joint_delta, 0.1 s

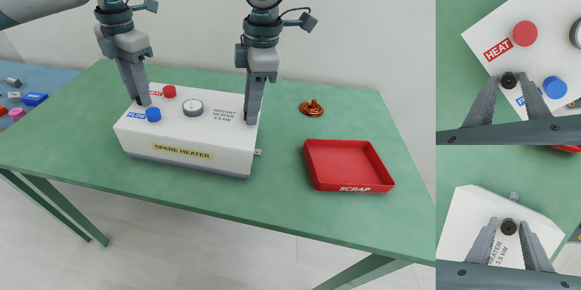R joints 141 24 -136 113 -50 60 154, 527 -144 954, 0 0 -100, -100 10 0, 38. L joints 104 28 -89 91 102 -98 -161, 630 124 954, 0 0 -100, -71 -70 0, 38. Torso joints 554. Camera 135 -11 1279, 67 -9 -73, -14 -99 0

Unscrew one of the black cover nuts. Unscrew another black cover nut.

R502498500502498499503500 L500501500504499501503500
